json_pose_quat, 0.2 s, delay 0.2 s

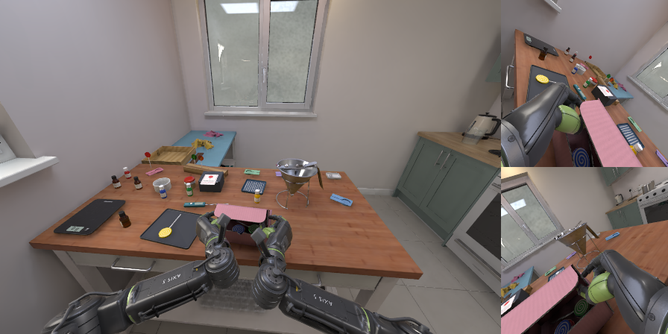R 546 -17 90, 84 44 -33, 50 -85 16, 6, tips 15 34 124, 16 65 125, 7 45 64, -10 42 57, -22 41 51. L 565 147 90, 93 -21 -29, -22 -97 -3, 0, tips 15 -42 122, 16 -55 125, 7 -45 63, -10 -43 56, -22 -42 51. Base. Camera 113 7 521, 88 6 -47, 7 -100 0
{"right": {"position": [0.546, -0.017, 0.090], "rotation": [0.090, -0.772, -0.260, -0.573], "gripper": 0.006, "thumb": [0.015, 0.034, 0.124], "index": [0.016, 0.065, 0.125], "middle": [0.007, 0.045, 0.064], "ring": [-0.010, 0.042, 0.057], "little": [-0.022, 0.041, 0.051]}, "left": {"position": [0.565, 0.147, 0.090], "rotation": [0.055, 0.797, -0.100, 0.593], "gripper": 0.000, "thumb": [0.015, -0.042, 0.122], "index": [0.016, -0.055, 0.125], "middle": [0.007, -0.045, 0.063], "ring": [-0.010, -0.043, 0.056], "little": [-0.022, -0.042, 0.051]}, "base": [0.000, 0.000, 0.000]}

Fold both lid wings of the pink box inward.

{"right": {"position": [0.512, -0.020, 0.098], "rotation": [0.097, -0.777, -0.270, -0.561], "gripper": 0.014, "thumb": [0.015, 0.027, 0.124], "index": [0.015, 0.068, 0.125], "middle": [0.006, 0.043, 0.073], "ring": [-0.010, 0.040, 0.065], "little": [-0.021, 0.040, 0.057]}, "left": {"position": [0.565, 0.146, 0.087], "rotation": [0.054, 0.800, -0.103, 0.589], "thumb": [0.018, -0.051, 0.118], "index": [0.019, -0.042, 0.119], "middle": [0.007, -0.045, 0.062], "little": [-0.022, -0.042, 0.050]}}
